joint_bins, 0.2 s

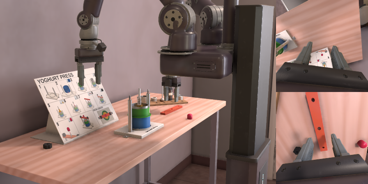R joints 41 67 20 73 0 20 -128, 387 -471 71, -1 1 -100, -100 5 1, 51. L joints 10 27 13 120 0 20 -43, 385 244 277, 0 0 -100, 54 84 0, 54. Torso joints 938. Base. Camera -441 1308 506, 49 -85 -20, -86 -50 0

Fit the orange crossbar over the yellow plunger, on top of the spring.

132 138 123 116 128 135 124 139 128 128 128 128 128 128 128 146 128 128 128 128
